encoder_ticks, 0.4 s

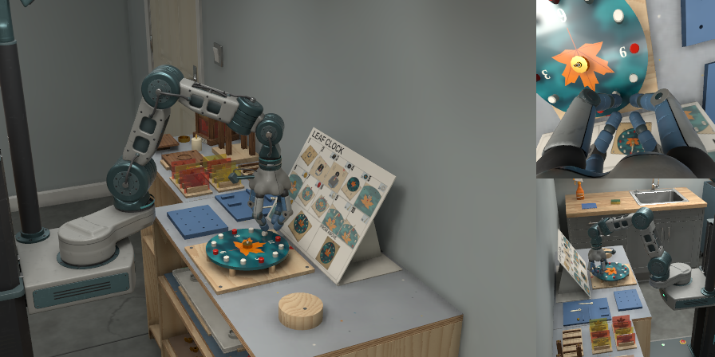R joints -29 58 14 104 0 62 -60, 528 -95 64, 0 0 -100, 85 52 0, 25, tips 0 -22 157, 22 0 158, 0 22 158, -22 0 158. Torso joints 583. Base. Camera -140 -1639 871, 37 85 -38, 92 -39 0
1716,2704,2211,3234,2048,2750,1365,25,0,-22,157,22,0,158,0,22,158,-22,0,158,583,0,0,2048

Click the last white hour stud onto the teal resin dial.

1716,2697,2217,3228,2045,2748,1374,26,0,-23,158,22,0,158,0,22,158,-22,0,158,583,0,0,2048
